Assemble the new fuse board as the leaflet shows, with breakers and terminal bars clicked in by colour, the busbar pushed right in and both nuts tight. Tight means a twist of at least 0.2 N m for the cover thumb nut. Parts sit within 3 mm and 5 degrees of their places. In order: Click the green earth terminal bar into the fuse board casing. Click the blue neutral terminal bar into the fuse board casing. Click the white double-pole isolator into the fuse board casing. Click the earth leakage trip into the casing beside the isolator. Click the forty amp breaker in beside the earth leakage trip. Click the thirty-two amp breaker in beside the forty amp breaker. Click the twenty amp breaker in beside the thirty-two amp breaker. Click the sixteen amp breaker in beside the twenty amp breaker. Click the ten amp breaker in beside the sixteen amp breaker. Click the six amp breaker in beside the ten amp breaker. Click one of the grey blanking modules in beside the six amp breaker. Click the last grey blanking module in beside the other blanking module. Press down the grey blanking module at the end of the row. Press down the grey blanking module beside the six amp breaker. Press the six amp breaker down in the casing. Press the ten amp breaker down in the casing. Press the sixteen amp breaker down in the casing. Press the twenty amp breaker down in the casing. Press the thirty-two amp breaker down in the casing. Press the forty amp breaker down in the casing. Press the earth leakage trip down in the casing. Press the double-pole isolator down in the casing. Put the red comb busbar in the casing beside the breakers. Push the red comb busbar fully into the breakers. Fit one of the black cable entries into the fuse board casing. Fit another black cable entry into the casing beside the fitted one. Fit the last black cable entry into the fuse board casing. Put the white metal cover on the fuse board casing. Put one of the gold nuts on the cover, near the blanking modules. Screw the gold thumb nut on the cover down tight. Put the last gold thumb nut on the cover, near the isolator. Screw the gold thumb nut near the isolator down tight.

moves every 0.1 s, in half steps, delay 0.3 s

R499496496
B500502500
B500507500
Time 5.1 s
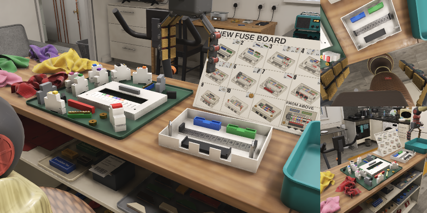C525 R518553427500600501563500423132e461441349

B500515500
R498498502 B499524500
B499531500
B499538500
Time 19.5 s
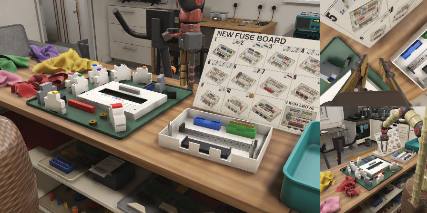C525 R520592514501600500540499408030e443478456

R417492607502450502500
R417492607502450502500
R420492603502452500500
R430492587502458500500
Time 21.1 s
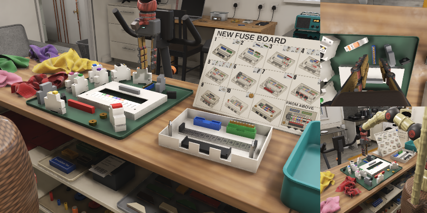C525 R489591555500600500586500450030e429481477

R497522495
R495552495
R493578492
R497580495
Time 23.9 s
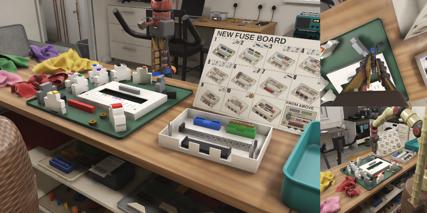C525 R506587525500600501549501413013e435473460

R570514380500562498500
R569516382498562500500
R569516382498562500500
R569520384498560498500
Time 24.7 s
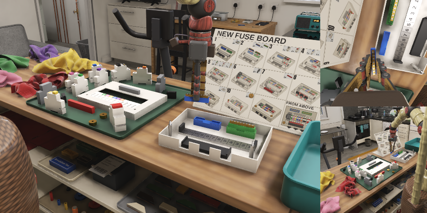C525 R535596478501600501465502406013e450476440

R498520500
R493506503498500500500
R496494501
hold
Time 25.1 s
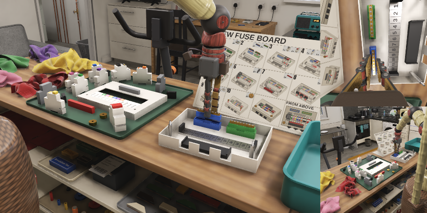C525 R540604470501600501452502412013e454480437

hold
hold
hold
R495496503
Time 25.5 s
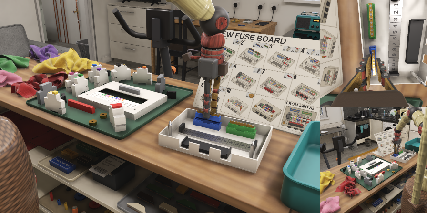C525 R540604470501600501452501412013e454480437

hold
hold
hold
R498500500
R498506500
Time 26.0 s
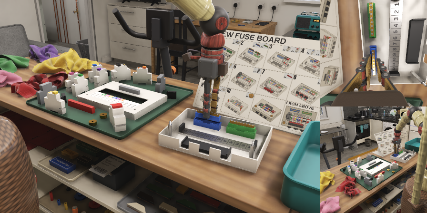C525 R540604471501600501452501412013e454480437

R498510500
R496510499
R496510499
R496514499
R498518500
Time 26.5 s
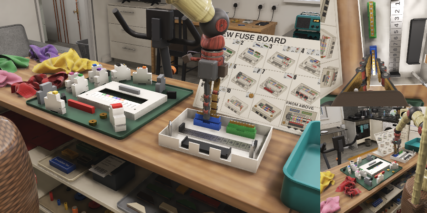C525 R540606471501600501452501412013e455481438

R498524500
hold
hold
R498514500
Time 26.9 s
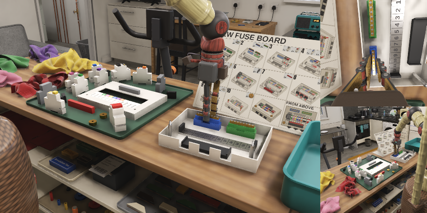C525 R540607471501600501452502412013e456483438

R496506499
R496504499
hold
hold
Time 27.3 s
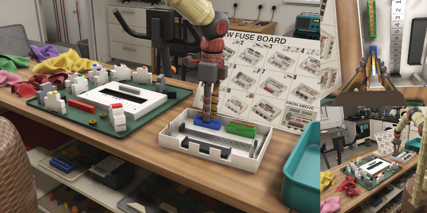C525 R540607471501600501452501412013e456483438

R498496500
R498492500
R498490500
hold
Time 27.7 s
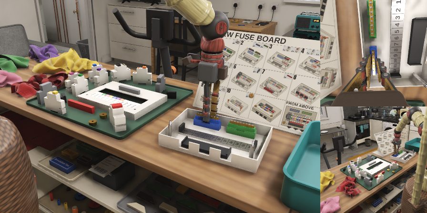C525 R540607471501600501452501412013e456482438

hold
R498496500
R498500500500500498511
R498502500
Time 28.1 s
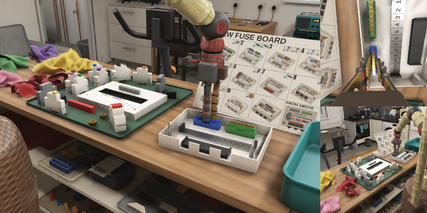C525 R540607471501600501452501412013e455482438

hold
hold
hold
hold
hold
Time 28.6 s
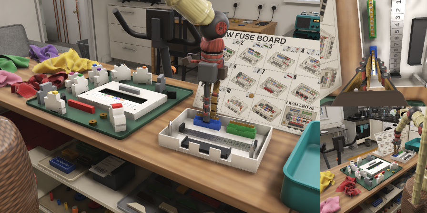C525 R540607471501600501452502412014e455482438

R496496501
R496490501
R491466502500498500500
R483436502500494500536
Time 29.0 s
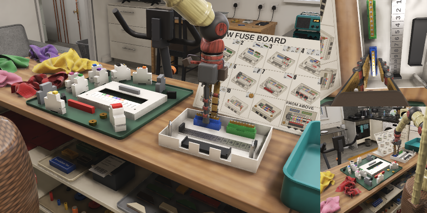C525 R540608470502600501452502412024e455482438

R454412502500484500500
R420410503500474500500
R389436504498464502500
R372466506498458502500
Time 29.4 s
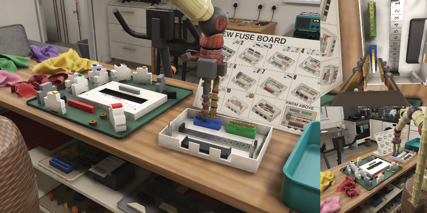C525 R536598471502600501456502410024e450475436

R365490507497456503500
R365498509500454502500
R363500507499454504500
R361500506499454504500
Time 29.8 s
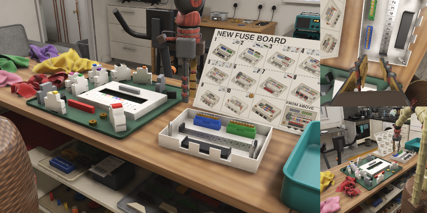C525 R512589472502600501482501402047e432461434

R361498506499454504500
R366500505500456502500
R385500503500462502500
R409500502499470504500
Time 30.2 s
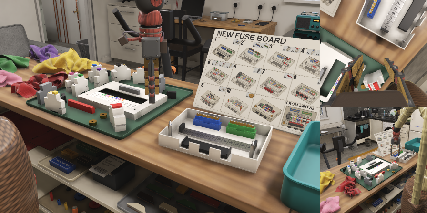C525 R488589473501600500511500401060e415452432

R449500501499482504500
hold
hold
Re511494506
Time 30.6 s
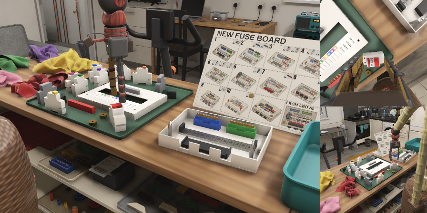C525 R467589474501600500534499406060e405448429

hold
hold
hold
hold
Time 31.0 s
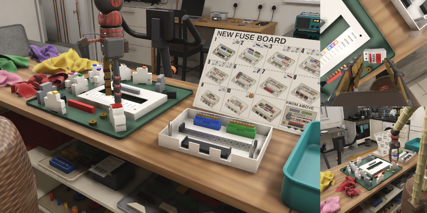C525 R466590474500600500536500407060e405448430

hold
R501498496
hold
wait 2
R501520496
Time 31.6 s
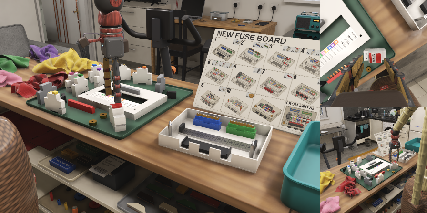C525 R466590474500600500536500407060e405448430

R504542493
R504552493
R503538497502500500470
R499520496
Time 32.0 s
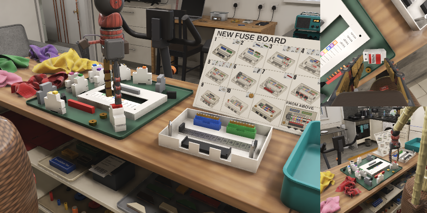C525 R466594474500600500536500407060e408450431

R497504495500502498500
hold
hold
hold
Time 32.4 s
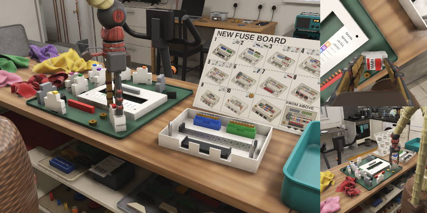C525 R467600473500600500535500406054e411452433

hold
hold
R500492498
R505466497
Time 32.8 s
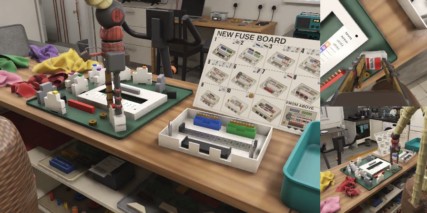C525 R467600473500600500535500406044e411452433

R514432493500502500500
R541408482500510500500
R572406469500520500500
R603430459500528500500
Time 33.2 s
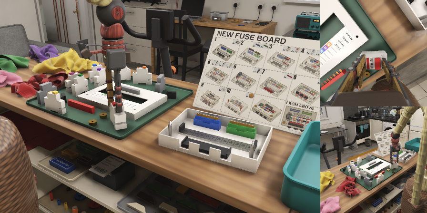C525 R469592473500600500534500406044e408450431

R623458453500532500500
R632480451500534500500
R632486449500534498500
R628488448499534496500
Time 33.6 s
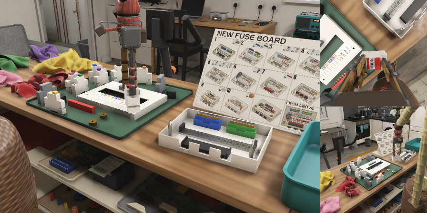C525 R490579465499600501515501401044e412449427

R626488448499534496500
R628486448499534496500
R630488451500534498500
R630488451500534498500
